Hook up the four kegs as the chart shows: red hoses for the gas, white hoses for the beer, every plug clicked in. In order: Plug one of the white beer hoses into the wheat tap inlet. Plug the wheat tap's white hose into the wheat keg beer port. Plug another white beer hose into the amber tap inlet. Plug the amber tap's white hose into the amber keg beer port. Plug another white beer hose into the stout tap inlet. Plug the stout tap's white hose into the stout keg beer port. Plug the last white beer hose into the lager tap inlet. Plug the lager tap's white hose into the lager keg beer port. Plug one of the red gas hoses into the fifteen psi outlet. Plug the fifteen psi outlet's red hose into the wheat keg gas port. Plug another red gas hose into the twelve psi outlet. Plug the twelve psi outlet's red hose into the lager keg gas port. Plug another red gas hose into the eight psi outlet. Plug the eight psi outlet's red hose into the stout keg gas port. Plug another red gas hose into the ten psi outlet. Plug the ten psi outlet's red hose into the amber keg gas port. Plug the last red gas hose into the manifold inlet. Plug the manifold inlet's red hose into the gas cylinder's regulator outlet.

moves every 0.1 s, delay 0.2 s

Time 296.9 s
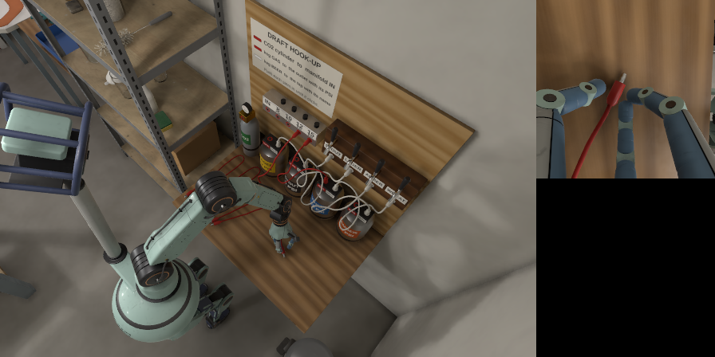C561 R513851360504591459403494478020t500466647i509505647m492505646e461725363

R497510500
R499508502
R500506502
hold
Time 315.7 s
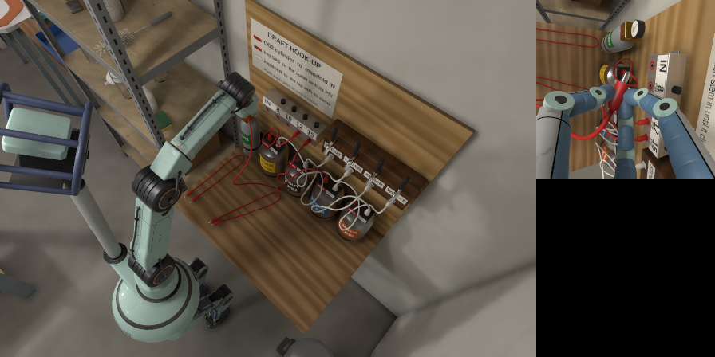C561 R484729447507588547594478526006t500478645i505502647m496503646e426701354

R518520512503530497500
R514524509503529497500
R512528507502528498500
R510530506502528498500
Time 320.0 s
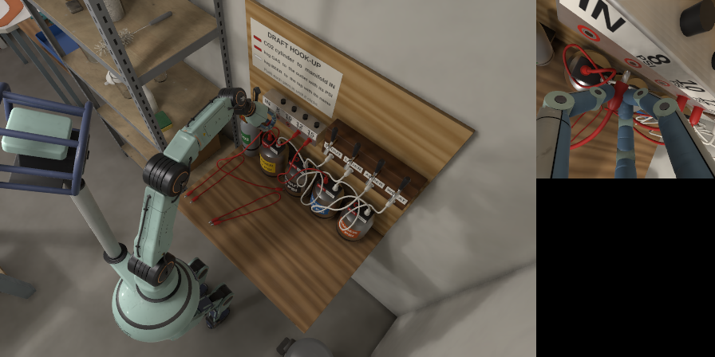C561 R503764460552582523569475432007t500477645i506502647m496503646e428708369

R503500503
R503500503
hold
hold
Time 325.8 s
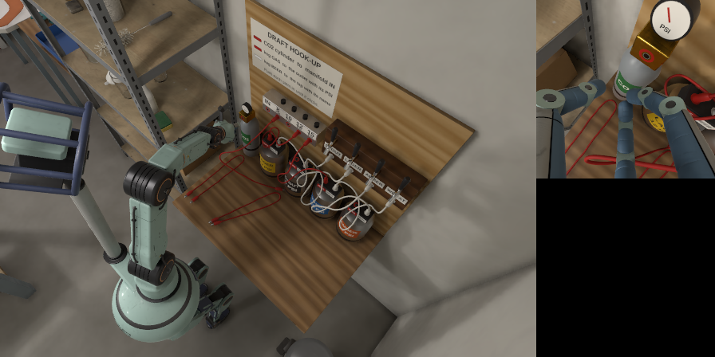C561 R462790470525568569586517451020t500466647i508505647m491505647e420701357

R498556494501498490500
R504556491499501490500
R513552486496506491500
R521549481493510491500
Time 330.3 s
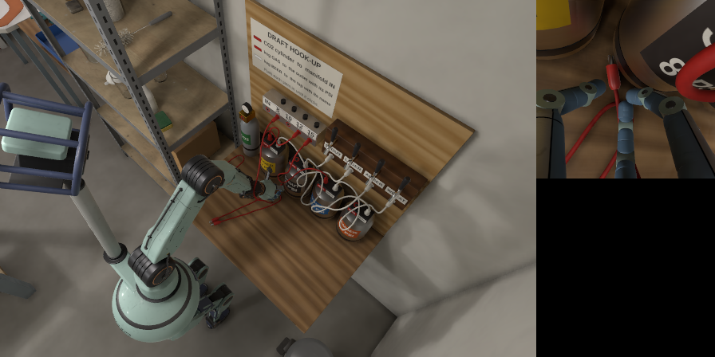C561 R512852429555576533558494418020t500466647i508505647m491505647e450727379

hold
hold
hold
R501499500495494497500
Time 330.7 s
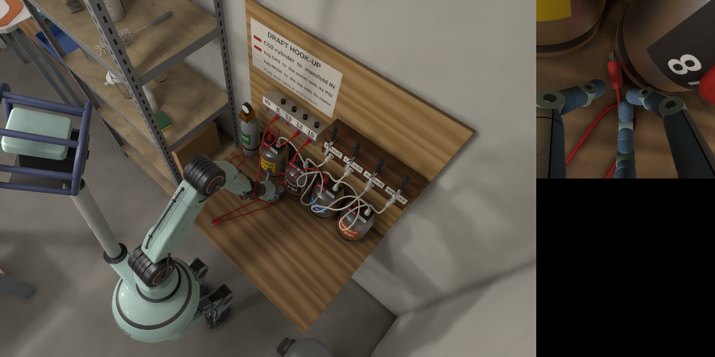C561 R512854429555576533558494419020t500466647i508505647m492505647e451728380

R502497500491488494500
R503496500489485494500
R503497500489485494500
R503498500489485493500
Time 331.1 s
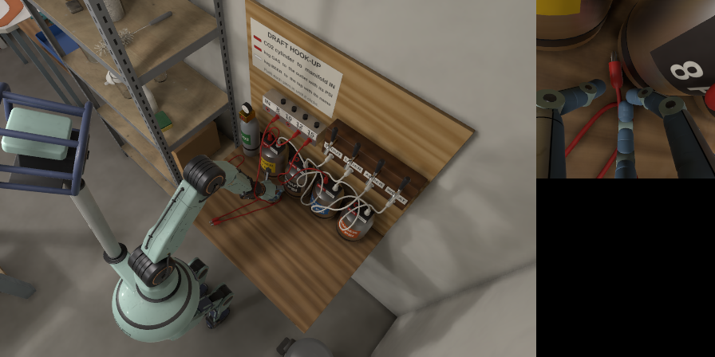C561 R513853429556576533564486425020t500466647i508505647m492505647e451728379

R503498500489485493500
R502499500489485493500
R502500501489485494500
R502500501489485494500
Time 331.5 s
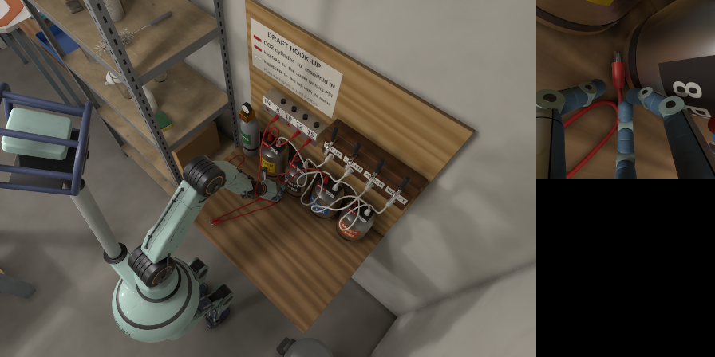C561 R514852429555576533577468445020t500466647i508505647m492505647e451727379

R502500501490486494500
R501500500493491496500
hold
hold
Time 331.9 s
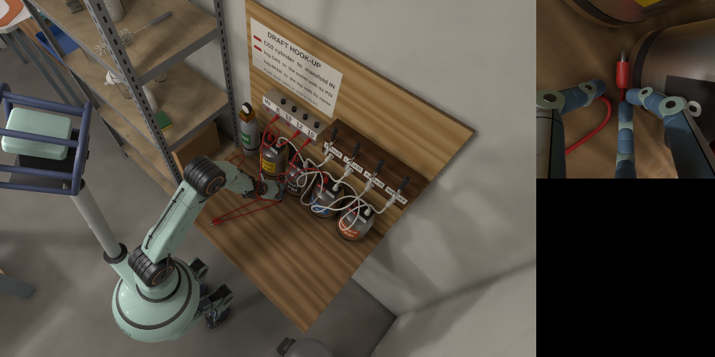C561 R515852430555577533583454469020t500466647i508505647m492505647e451728379

hold
R499495500
R499491498
R499492493
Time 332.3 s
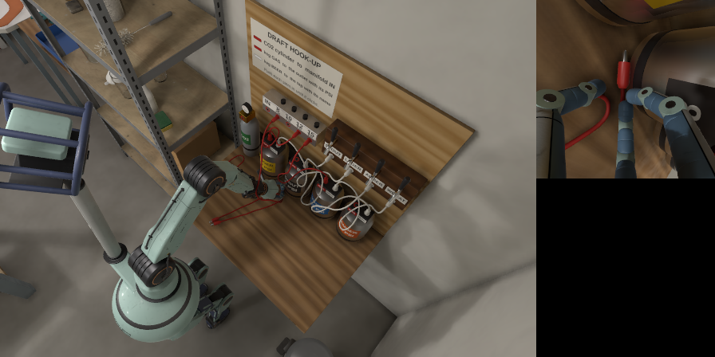C561 R515852430555577533583452473020t500466647i508505647m492505647e451728379

R500495488
R500498483
R501499478
R503500471
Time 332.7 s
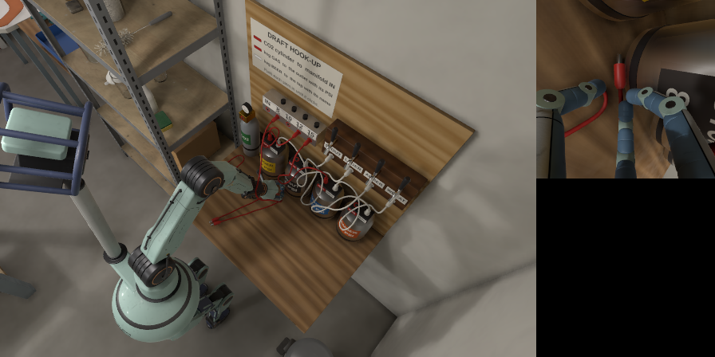C561 R514849427555577533583452473020t500466647i508505647m492505647e450725376

R504500466
R505500464
R505499464
R505500465
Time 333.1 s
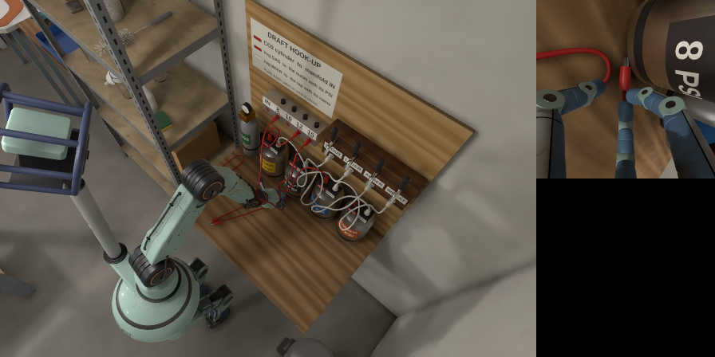C561 R515849415555577533583452473020t500466647i508505647m492505647e452722371

R505500467
R504500471
R504500476
R503501483
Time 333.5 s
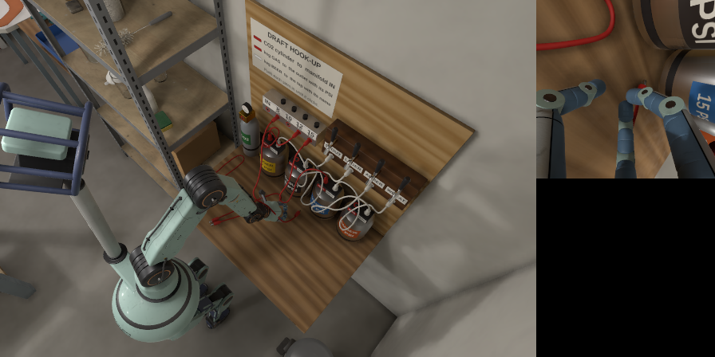C561 R517849400555577533583452473020t500466647i508505647m492505647e454720364

R503500489
R501500494
R500500498
hold
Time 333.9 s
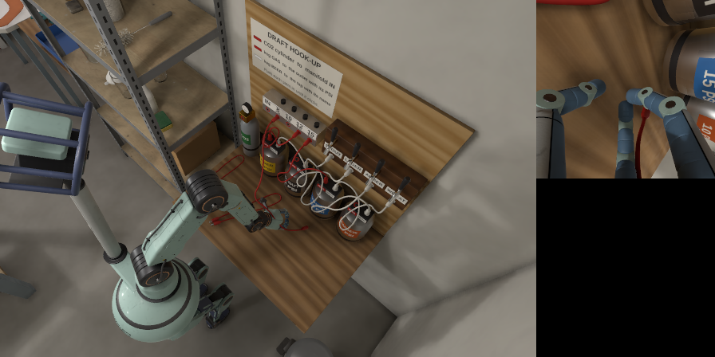C561 R519849392555577533583452473020t500466647i508505647m492505647e456719361

hold
hold
hold
hold
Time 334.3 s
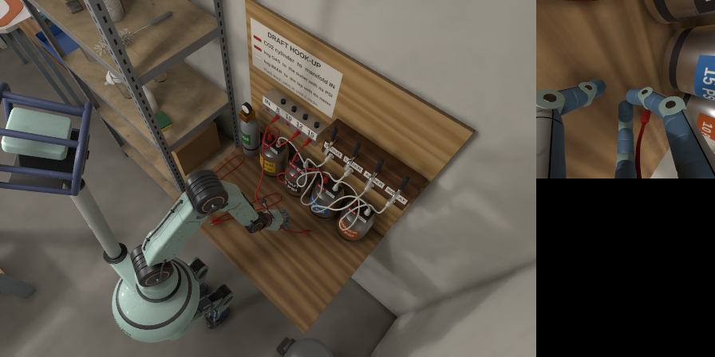C561 R519849392555577533583452473020t500466647i508505647m492505647e456719360

hold
R499500497
R497500493499500501500
R494500488499500502500
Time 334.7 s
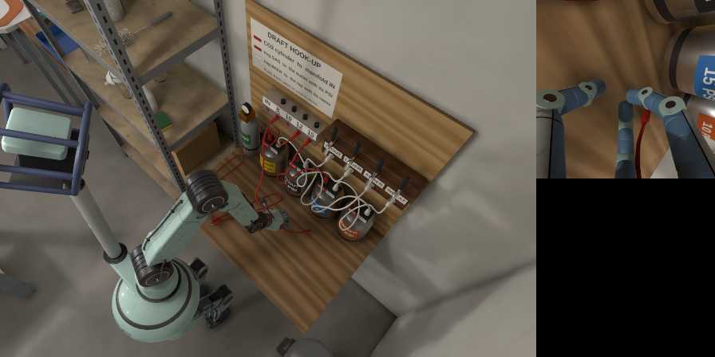C561 R519849392555577533583452473020t500466647i508505647m492505647e456719360

R492500484498501503500
R490500481498501504500
R488500479498502504500
R488500477497503504500
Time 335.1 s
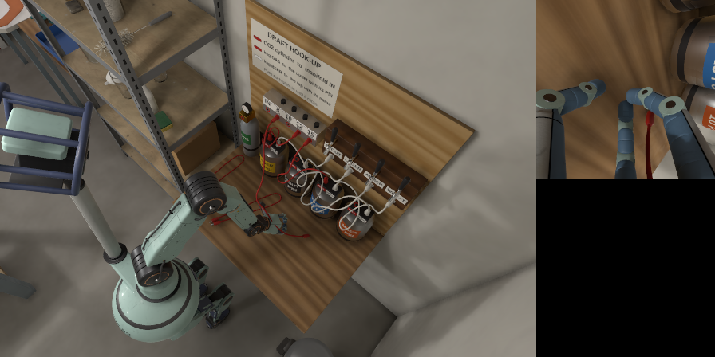C561 R516849386553579531585454473020t500466647i508505647m492505647e455717358

R487500477497504505500
R487500477498505505500
R488500477498506505500
R489500478498506505500
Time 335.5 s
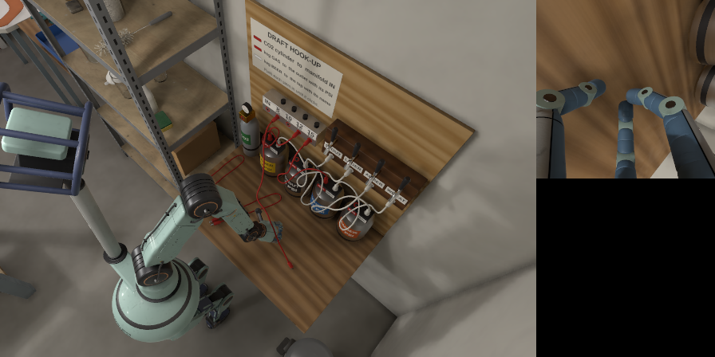C561 R510849376549584525586459471020t500466647i508505647m492505647e453714355

R490500481498506504500
R491500484498505503500
R494499489499504503500
R497500494
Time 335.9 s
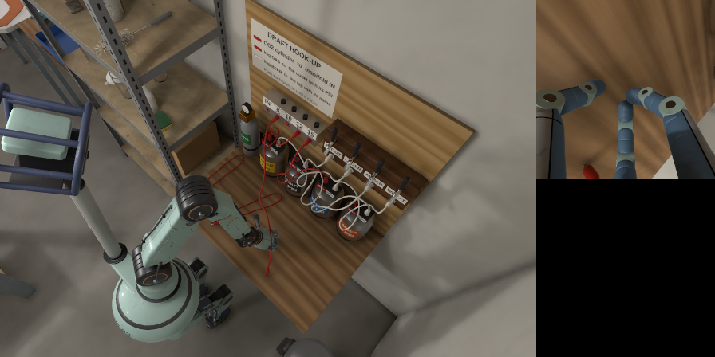C561 R505849367545587519586463464020t500466647i508505647m492505647e451712352

hold
hold
hold
hold
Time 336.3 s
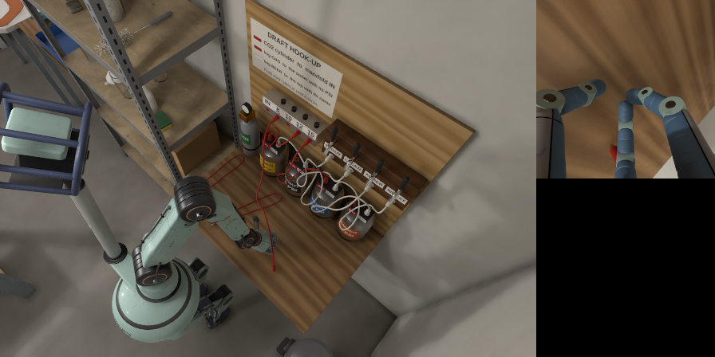C561 R504849364544588517586465462020t500466647i508505647m492505647e450711350

hold
hold
hold
hold
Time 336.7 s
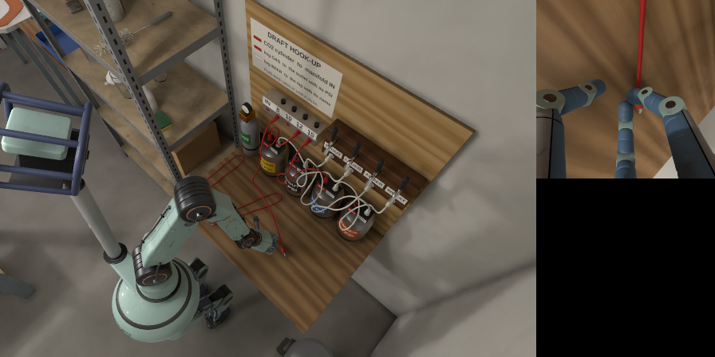C561 R504849364544588517586465462020t500466647i508505647m492505647e450711350

hold
hold
hold
hold
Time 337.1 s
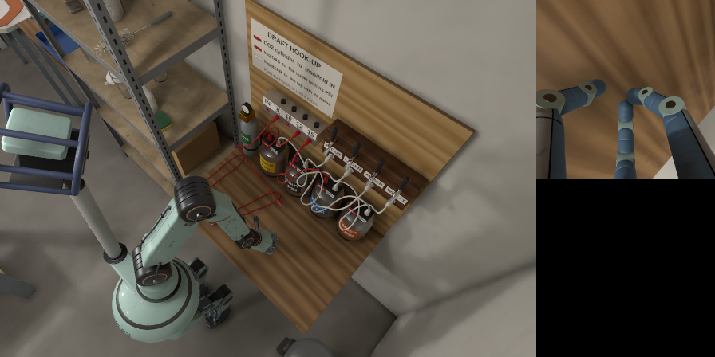C561 R504849364544588517586465462020t500466647i508505647m492505647e450711350

hold
hold
hold
hold
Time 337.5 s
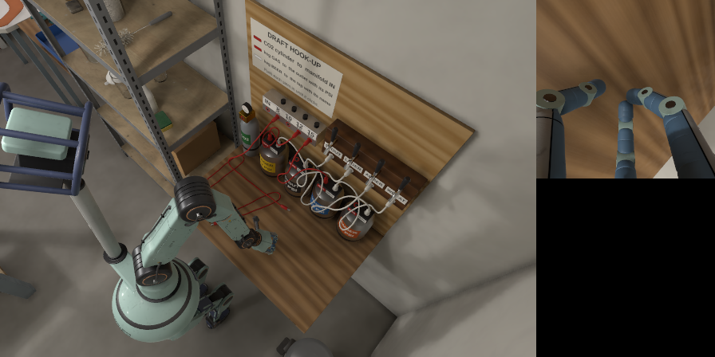C561 R504849364544588517586465462020t500466647i508505647m492505647e450711350

hold
hold
hold
hold
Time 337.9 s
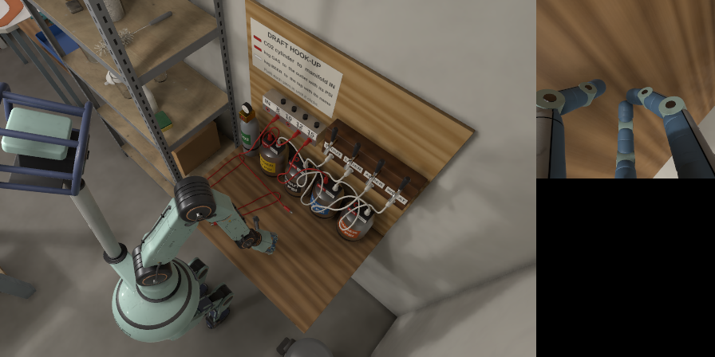C561 R504849364544588517586465462020t500466647i508505647m492505647e450711350

hold
hold
hold
hold
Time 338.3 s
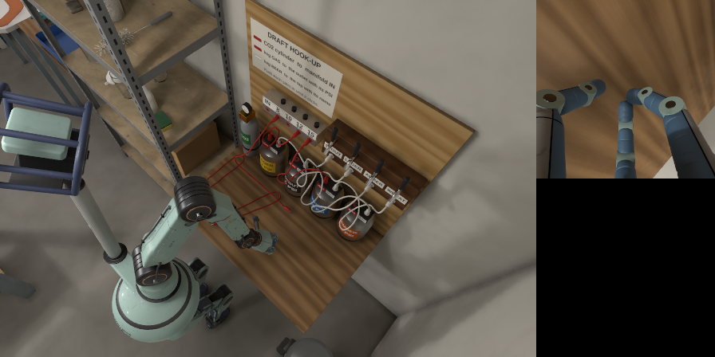C561 R504849364544588517586465462020t500466647i508505647m492505647e450711350

hold
hold
hold
hold
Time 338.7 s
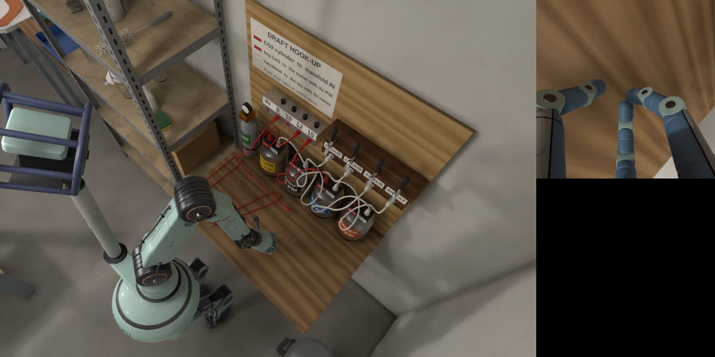C561 R504849364544588517586465462020t500466647i508505647m492505647e450711350

R501499504501505499500
R502499509503510499500
R502499513504514499500
R503498515505517499500
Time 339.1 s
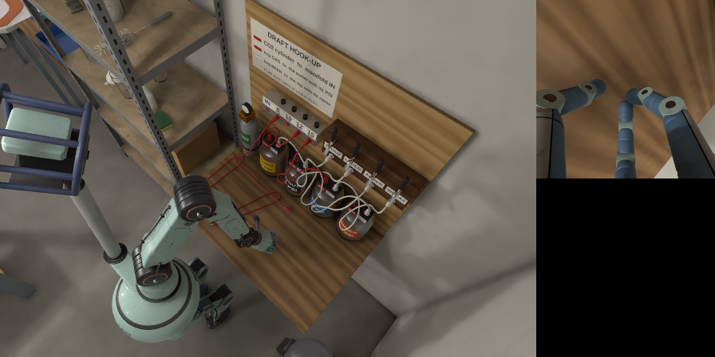C561 R504849366545588516583465457020t500466647i508505647m492505647e449711351

R504497518506519498500
R504497519506520498500
R504498518506520498500
R504498518506521498500
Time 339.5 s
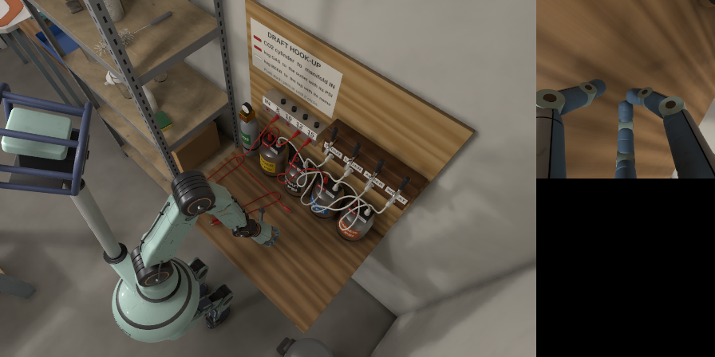C561 R506848372551586510568467435020t500466647i508505647m492505647e448711356

R505497519506521498500
R505497520506521498500
R504498520507522498500
R504498521507523498500
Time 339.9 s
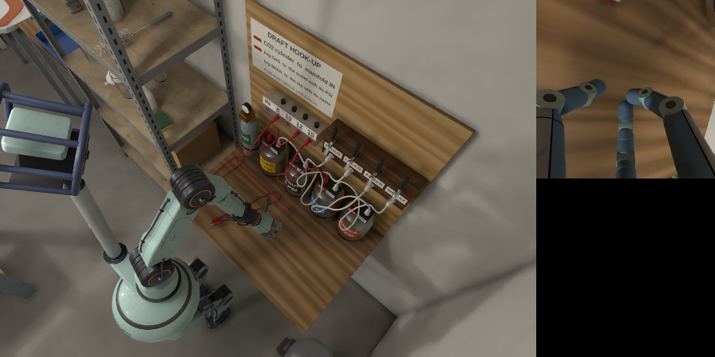C561 R508847380555584501544472415020t500466647i508505647m492505647e446713362

R505497522508525498500
R506497523508526498500
R506496525508527498500
R507498527508528498500
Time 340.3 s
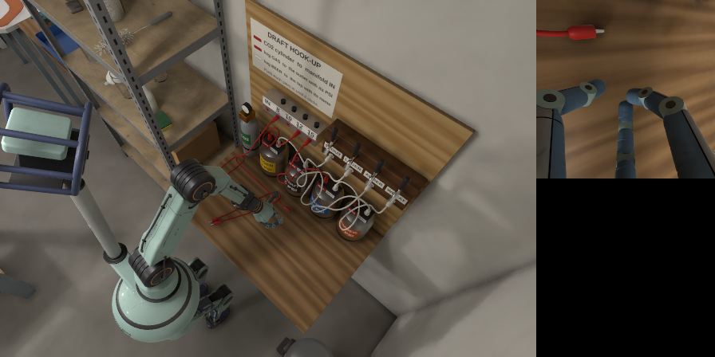C561 R511845389556582490510482402020t500466647i508505647m492505647e446716368

R511504529507524499500
R515510529505517499500
R517513525503509499500
R515513518
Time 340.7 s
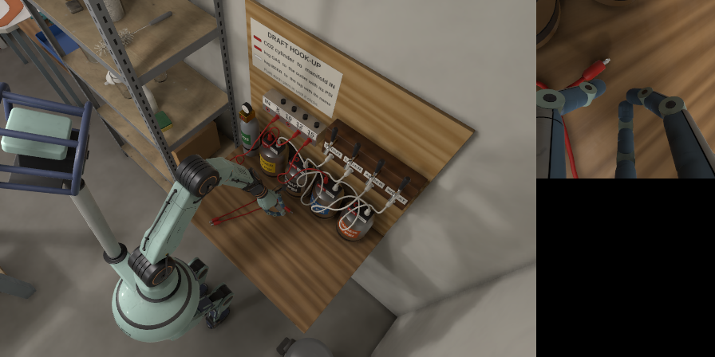C561 R515846401552583478473492404020t500466647i508505647m492505647e447722376

R509508509
R503503503501500500500
R500500500
hold
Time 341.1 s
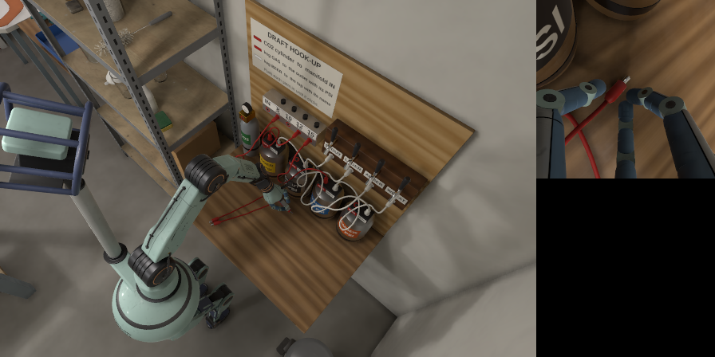C561 R520850407551583477468493406020t500466647i508505647m492505647e451730381

R500501499
R500505497500501500500
R499509494
R499510495500501500500
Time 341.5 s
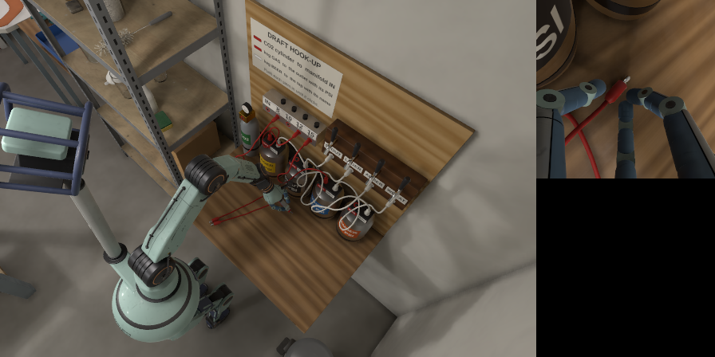C561 R520851407551583477468494406020t500466647i508505647m492505647e451730381

R500510498
R500508501
R500506501
R500504500
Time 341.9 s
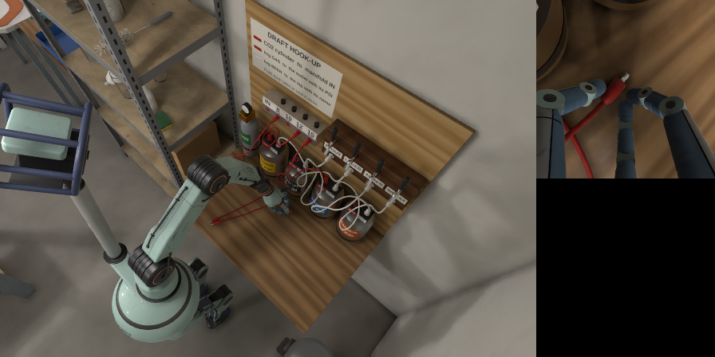C561 R519855405551583476466494406020t500466647i508505647m492505647e453732382

hold
hold
hold
Rt500505500i496498500m504497500
hold
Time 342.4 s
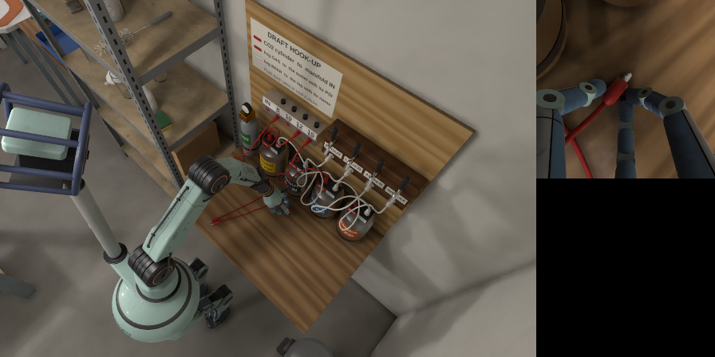C561 R519856405551583476466494406020t500466647i508505647m492505647e453733383

Rt500505500i496498500m504497500
Rt500505500
Rt500505500
Rt500501500m504499498
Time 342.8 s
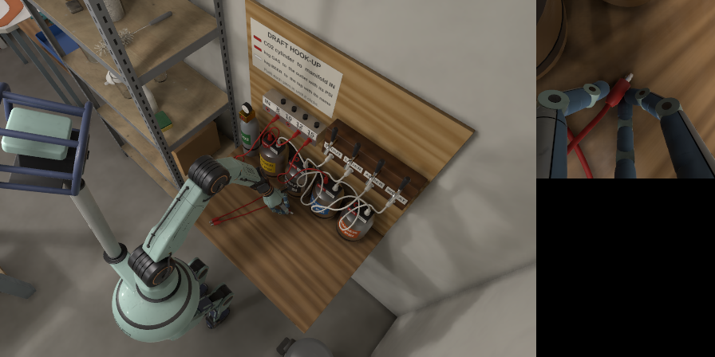C561 R519856405551583477466494406014t500471647i507503648m493503648e453733383

Rt500507497i487493492m513494492
Rt500515493i478488484m522488484
Rt500520491i472485478m527485478
Rt500515494i477488483m522488483
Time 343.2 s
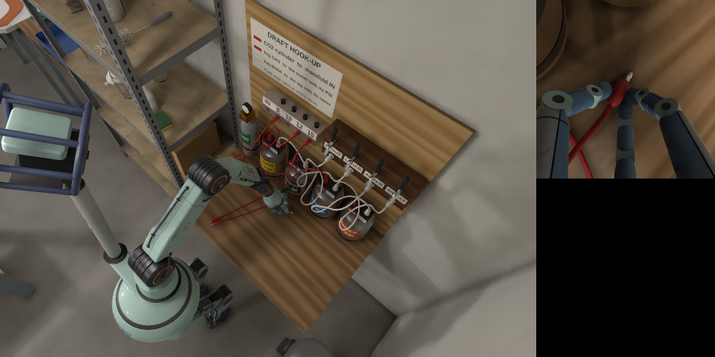C561 R519856405551583477466494406010t500474647i506503648m494502647e453733383

hold
hold
hold
R492489503t500520491i472485477m527485477
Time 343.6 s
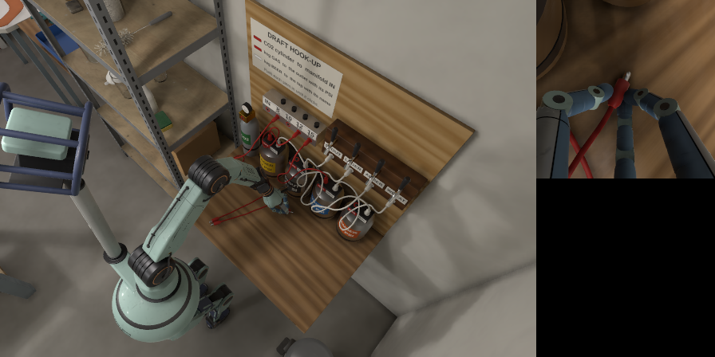C561 R519856405551583477466494406008t500475646i506502647m495501647e453733383

R483477506500500499500t500521490i471484475m529485475
R475470501499501496500
R470468493498503493500i470484475
R473473482500505489500t500522489i469483472m530483473
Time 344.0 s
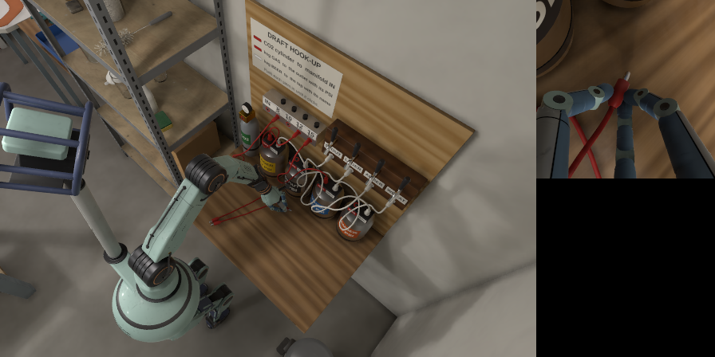C561 R516852407551583477467494406007t500476645i505502647m495501647e450730382

R477479473503508486500t500525487i466482468m533482468
R479479470509511485500t500528485i464480463m536480464
R480476472515513487500t500529484i462479461m537480461
R481470477522515490500
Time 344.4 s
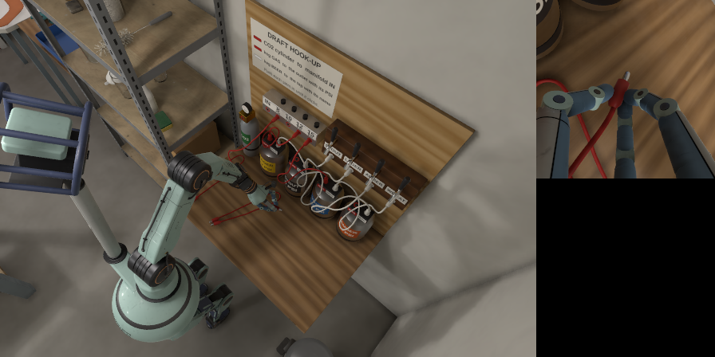C561 R505839400562574474460501409007t500476645i505502647m496502647e440719378

R483465482526514494500
R484458489528511497500
R485452495528506499500
R486447500526502500500
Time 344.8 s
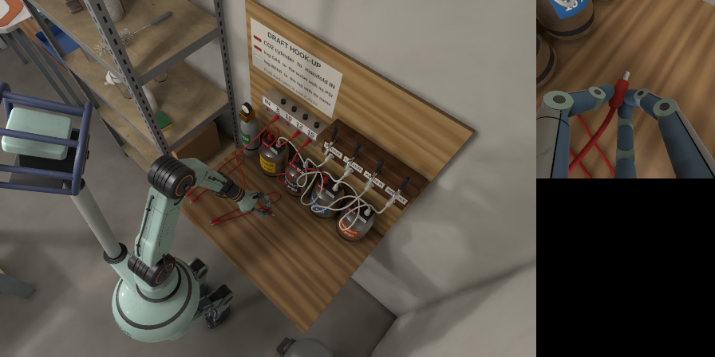C561 R497827390568571483445535424006t500477645i505502647m496502647e430707364

R487443502523499500500t500526486i464480465m535481465
R491441503520498499500t500527485i464480463m535480464
R496442504519500498500t500528484i462479461m537479461
R505444513521506500500t500526486i464480465m535481465
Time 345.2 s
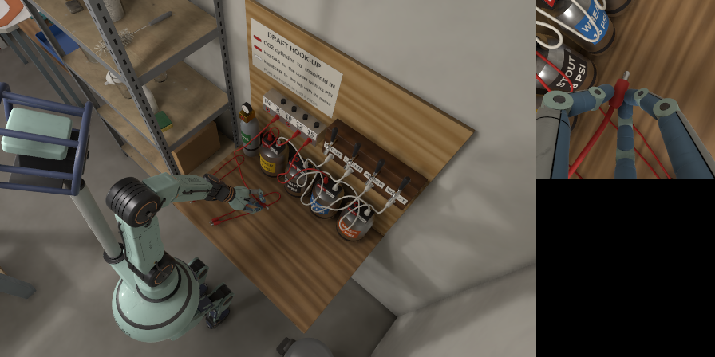C561 R491804390569572508442561446006t500477645i505502647m496502647e412695338

R513451522523511503500t500520491i470484474m529484474
R520467529524516507500t500519491i471484475m528484475
R523482533525520510500
R526496536525522512500t500521490i469483473m530483473
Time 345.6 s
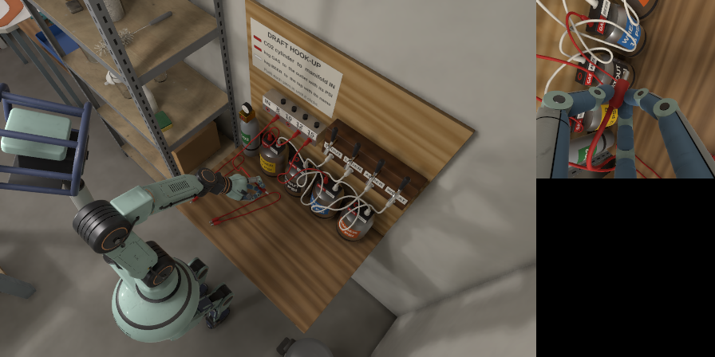C561 R492780396570567525439574472007t500477645i506502647m496502647e400693324

R527506537523522513500t500524488i466482468m533482469
R525514537522522514500t500527485i463480463m535480463
R521518535522523514500t500528484i462479461m537479461
R516520533523523514500
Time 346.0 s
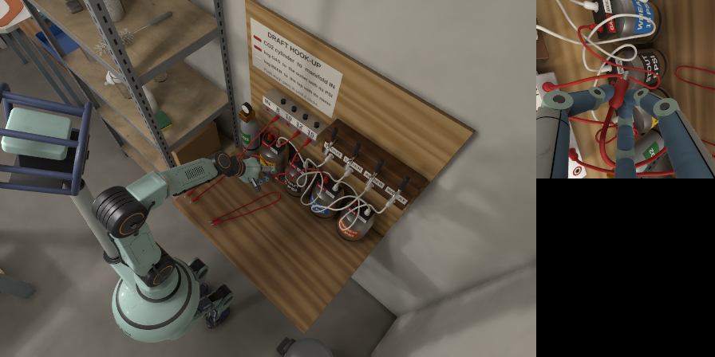C561 R503777411566570527425564519007t500477645i506502647m496502647e410694335

R512520532524522513500
R511520532525521513500
R514518532524518512500
R526511532517512508500
